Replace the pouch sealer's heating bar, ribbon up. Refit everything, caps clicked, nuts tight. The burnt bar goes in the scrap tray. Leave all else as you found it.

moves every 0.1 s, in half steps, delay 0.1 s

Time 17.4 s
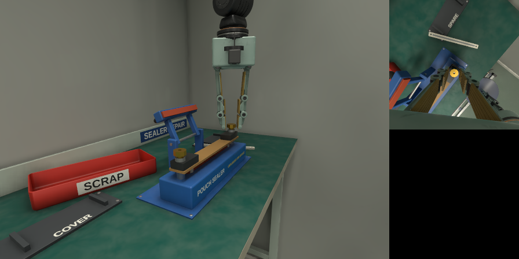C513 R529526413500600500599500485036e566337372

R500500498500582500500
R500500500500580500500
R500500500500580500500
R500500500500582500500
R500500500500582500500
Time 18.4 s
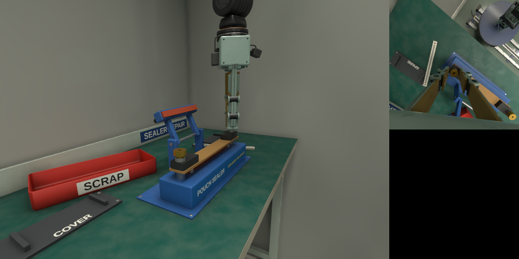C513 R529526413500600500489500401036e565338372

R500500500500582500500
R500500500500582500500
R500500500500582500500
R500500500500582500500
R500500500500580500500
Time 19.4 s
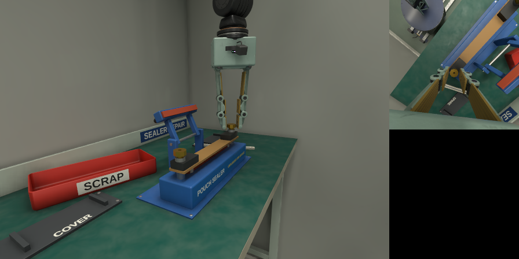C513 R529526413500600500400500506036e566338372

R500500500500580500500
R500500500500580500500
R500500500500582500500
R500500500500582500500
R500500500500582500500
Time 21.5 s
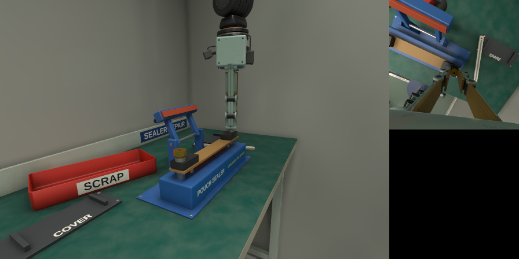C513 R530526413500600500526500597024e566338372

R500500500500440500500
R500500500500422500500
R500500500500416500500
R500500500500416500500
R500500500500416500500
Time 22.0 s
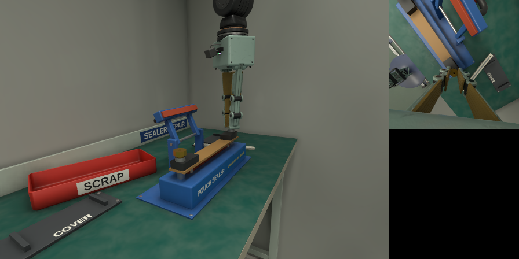C513 R530526413500600500466500594024e566337372

R500500500500416500500
R500500500500418500500
R500500500500418500500
R500500500500416500500
R500500500500416500500
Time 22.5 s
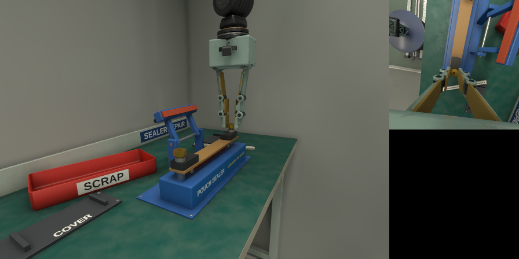C513 R530526413500600500410500543024e566337372

R500500500500416500500
R500500498500416500500
R500500498500416500500
R500500500500418498500
R500500500500418498500
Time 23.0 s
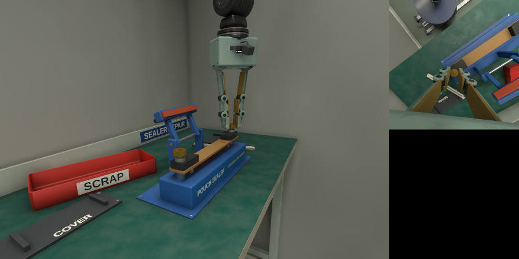C513 R529526413500600500406500467024e566337372

R500500500500416500500
R500500500500416500500
R500500500500416498500
R500500500500418498500
R500500500500418500500
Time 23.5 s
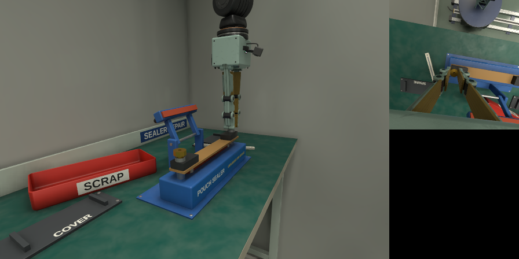C513 R529526413500600500457500410024e566338372

R500500500500416500500
R500500500500416500500
R500500500500416500500
R500500500500416500500
R500500500500416500500
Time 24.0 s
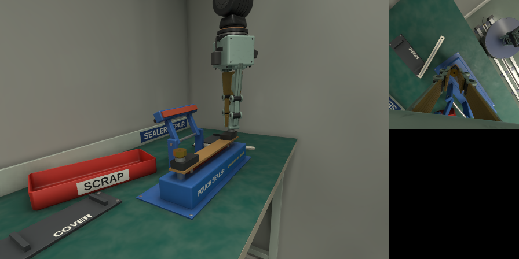C513 R529526413500600500533500405024e566338372

R500500500500416500500
R500500500500418500500
R500500500500418500500
R500500500500416500500
R500500500500416500500
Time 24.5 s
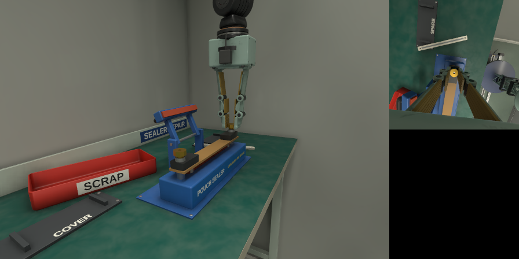C513 R529526413500600500590500456024e566337372

R500500500500418500500
R500500500500420500500
R500500500500420500500
R500500500500420500500
R500500500500436500500
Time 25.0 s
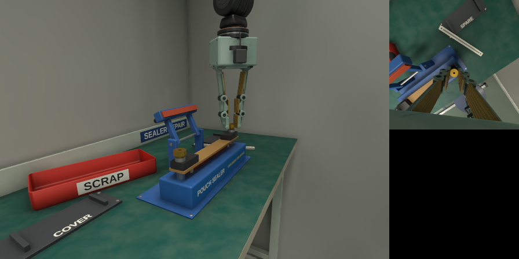C513 R530526413500600500595500530024e566337372

R500500500500466500500
hold
hold
R500500500500502500511
hold
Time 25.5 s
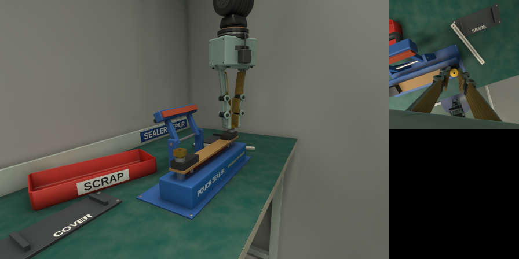C513 R530526413500600500586500550024e566337372

R500500500500500500500
hold
hold
hold
R500500500500504500500
R500500500500530500500
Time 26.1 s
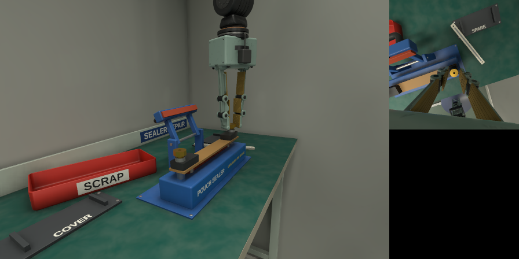C513 R530526413500600500587500550036e566337372

R500500500500562500500
R500500500500580500500
R500500500500582500500
R500500500500582500500
R500500500500582500500
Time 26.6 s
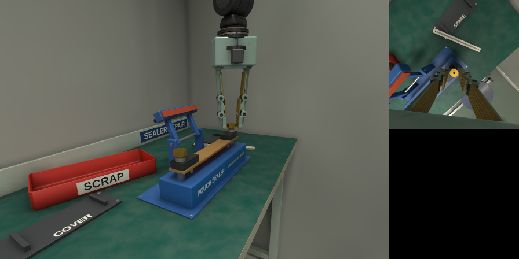C513 R530526413500600500600500499036e566337371

R500500500500582500500
R500500500500582500500
R500500500500580500500
R500500500500580500500
R500500500500582500500
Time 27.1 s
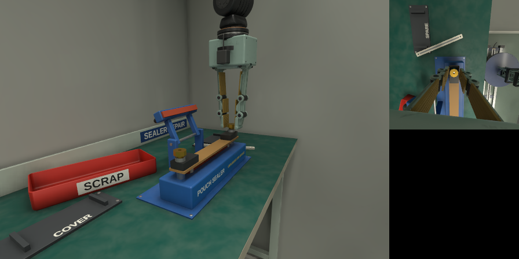C513 R530526413500600500571500430036e566337372

R500500500500582500500
R500500500500582500500
R500500500500582500500
R500500500500580500500
R500500500500580500500
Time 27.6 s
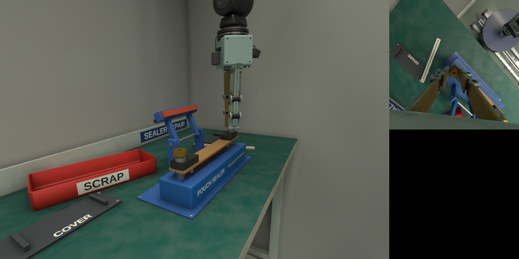C513 R530526413500600500503500400036e566337371

R500500500500582500500
R500500500500582500500
R500500500500582500500
R500500500500580500500
R500500500500580500500
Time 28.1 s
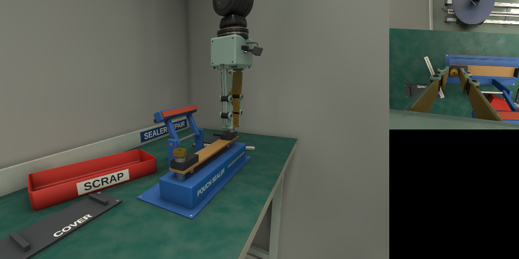C513 R530526413500600500433500426036e566337372

R500500500500582500500
R500500500500582500500
R500500500500582500500
R500500500500580500500
R500500500500582500500
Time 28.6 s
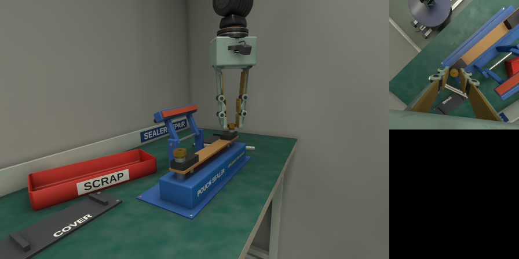C513 R530526413500600500400500493036e566337372

R500500500500582500500
R500500500500580500500
R500500500500580500500
R500500500500582500500
R500500500500582500500
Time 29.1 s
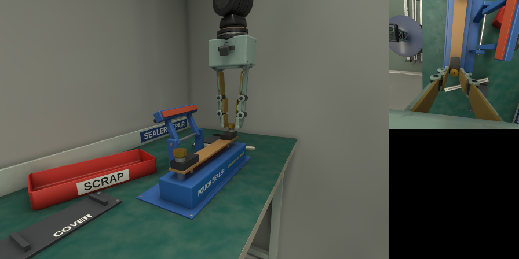C513 R530526413500600500422500563036e566337372

R500500500500582500500
R500500500500582500500
R500500500500580500500
R500500500500580500500
R500500500502578500500
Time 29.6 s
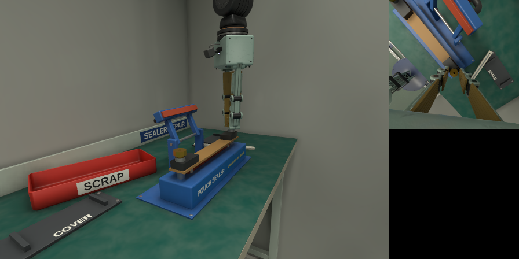C513 R530526413500600500488500599036e566337372

R500500500502552500500
hold
hold
hold
R500500500500500500464
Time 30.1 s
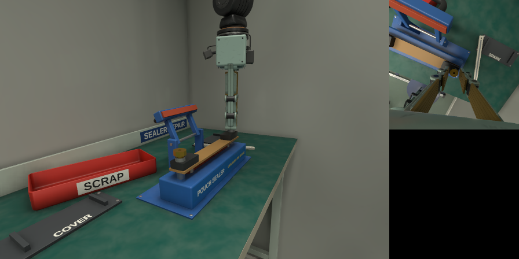C513 R530526413500600500526500597036e566337371

hold
hold
hold
R500500500500496500500
R500500500500468500500
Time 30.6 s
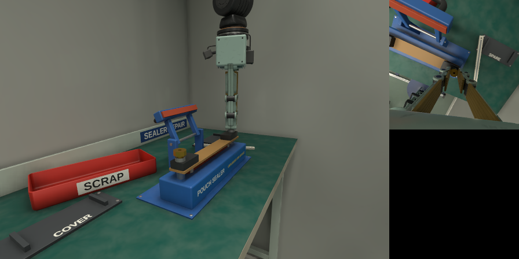C513 R530526413500600500526500597024e566337371

R500500500500436500500
R500500500500420500500
R500500500498416500500
R500500500498416500500
R500500500500416500500
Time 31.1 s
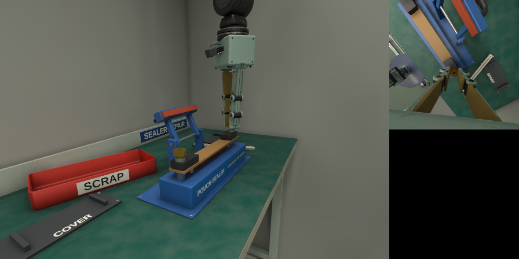C513 R530526413500600500464500593024e566337372

R500500500500418500500
R500500500500416500500
R500500500500416500500
R500500500500416498500
R500500500500418500500
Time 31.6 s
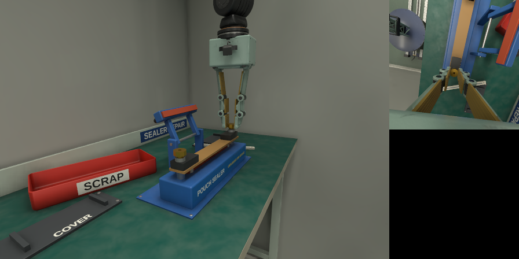C513 R530526413500600500409500541024e566337372

R500500498500416500500
R500500500500416498500
R500500500500416498500
R500500500500418500500
R500500498500418500500
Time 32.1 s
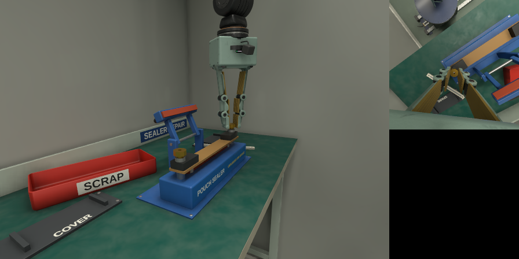C513 R529526413500600500406500465024e566337372

R500500500500416498500
R500500500500416498500
R500500500500416500500
R500500500500418500500
R500500500500416498500
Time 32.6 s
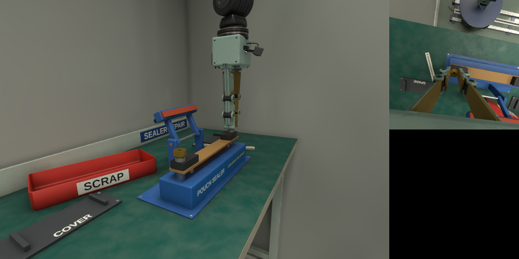C513 R529526413500600500458500409024e566337372

R500500500500416500500
R500500500500416500500
R500500500500418500500
R500500500500416500500
R500500500500416500500
